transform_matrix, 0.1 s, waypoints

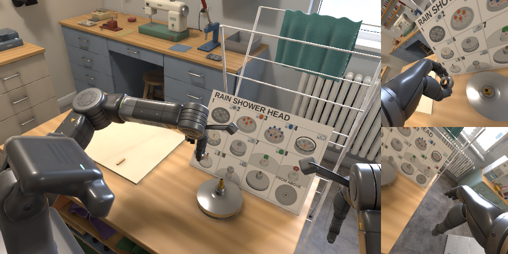R 557 -277 255, 0 0 -100, 97 24 0, 96, tips 15 -12 123, 21 106 124, 4 106 125, -13 107 122, -28 104 102. L 566 143 156, -1 0 -100, -79 -62 1, 32, tips 15 -23 124, 23 -70 125, 7 -70 125, -10 -42 56, -22 -42 51. Base. Camera 61 -323 748, 57 58 -58, 73 -68 3
right matrix: -0.237 0.972 0.000 0.557 0.972 0.237 0.000 -0.277 0.000 0.000 -1.000 0.255; gripper: 0.096; thumb: 0.015 -0.012 0.123; index: 0.021 0.106 0.124; middle: 0.004 0.106 0.125; ring: -0.013 0.107 0.122; little: -0.028 0.104 0.102
left matrix: 0.616 -0.787 -0.007 0.566 -0.787 -0.616 0.000 0.143 -0.004 0.005 -1.000 0.156; gripper: 0.032; thumb: 0.015 -0.023 0.124; index: 0.023 -0.070 0.125; middle: 0.007 -0.070 0.125; ring: -0.010 -0.042 0.056; little: -0.022 -0.042 0.051
base: 0.000 0.000 0.000

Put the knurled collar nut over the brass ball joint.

right matrix: -0.233 0.972 -0.004 0.557 0.972 0.233 0.000 -0.277 0.001 -0.004 -1.000 0.254
left matrix: 0.604 -0.797 -0.007 0.568 -0.797 -0.604 -0.001 0.107 -0.003 0.006 -1.000 0.154; gripper: 0.018; thumb: 0.016 -0.034 0.121; index: 0.023 -0.064 0.124; middle: 0.006 -0.064 0.123
